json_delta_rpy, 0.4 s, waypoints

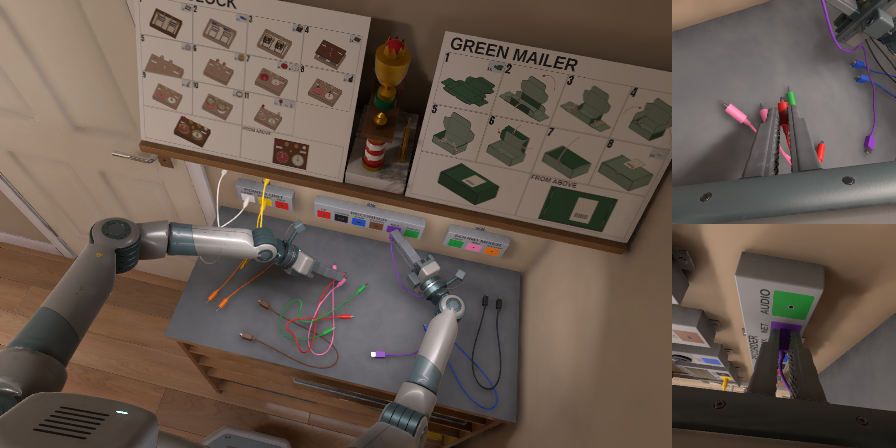R 789 -321 125, 74 68 0, 0 -1 -100, 12. L 656 -180 68, 16 -74 -66, -53 -62 57, 11. Base. Camera 81 -250 1285, 52 8 -85, 21 -98 4

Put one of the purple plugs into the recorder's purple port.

{"right": {"position": {"x": -0.7, "y": -0.6, "z": -0.1}, "rotation": {"roll": 0.0, "pitch": 0.1, "yaw": -0.5}, "grip": 0.00}, "left": {"position": {"x": 1.8, "y": -0.1, "z": -1.5}, "rotation": {"roll": 0.0, "pitch": 0.1, "yaw": 0.0}, "grip": 0.00}, "base": {"forward": 0.2, "left": 0.0, "turn_left": 0.0}}
